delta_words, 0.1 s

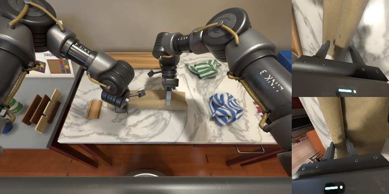R 104 541 359, 0 79 -61, 0 61 79, 35. L -98 540 355, 1 89 45, 0 45 -89, 64. Base. Head 0 54. Camera 1392, 0 81 58, 100 0 0

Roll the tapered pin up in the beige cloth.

R right 0 close 3 L down 1 away 1 tipaway 1 B500500500 E501500
